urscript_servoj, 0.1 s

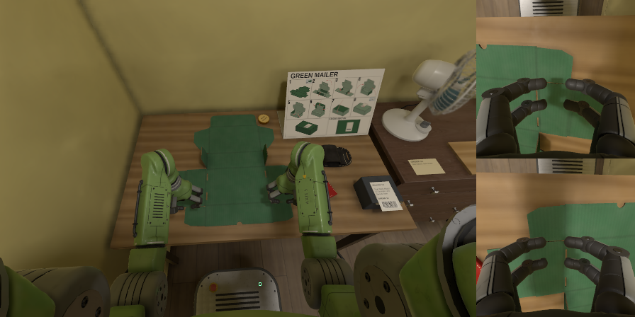R joints 4 -28 55 77 134 140 35, 395 -185 63, -8 14 -99, 1 99 14, 24, tips 18 -20 131, 18 20 130, -18 21 130, -18 -21 131. L joints 0 -33 64 70 139 134 43, 394 160 64, -8 -15 -99, -1 99 -15, 25, tips 18 21 131, 18 -20 131, -18 -20 130, -18 20 131. Torso joints 749. Base. Camera 101 -4 803, 55 -3 -84, -6 -100 0
servoj([0.0664, -0.4802, 0.9569, 1.3354, 2.3393, 2.4455, 0.6039]) # right
rq_move(206) # right
set_thumb([0.018, -0.020, 0.131]) # right
set_index([0.018, 0.020, 0.130]) # right
set_middle([-0.018, 0.021, 0.130]) # right
set_ring([-0.018, -0.021, 0.131]) # right
servoj([-0.0032, -0.5751, 1.1226, 1.2172, 2.4325, 2.3305, 0.7549]) # left
rq_move(205) # left
set_thumb([0.018, 0.021, 0.131]) # left
set_index([0.018, -0.020, 0.131]) # left
set_middle([-0.018, -0.020, 0.130]) # left
set_ring([-0.018, 0.020, 0.131]) # left
set_torso([0.749])
set_base([0.000, 0.000, 0.0000])

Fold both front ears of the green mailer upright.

servoj([0.0875, -0.4816, 0.9363, 1.3416, 2.3590, 2.4212, 0.5991]) # right
set_ring([-0.018, -0.020, 0.131]) # right
servoj([0.0064, -0.5782, 1.1028, 1.2251, 2.4469, 2.3071, 0.7587]) # left
rq_move(204) # left
set_index([0.018, -0.020, 0.130]) # left
set_ring([-0.018, 0.021, 0.131]) # left
set_base([0.000, 0.000, 0.0001])
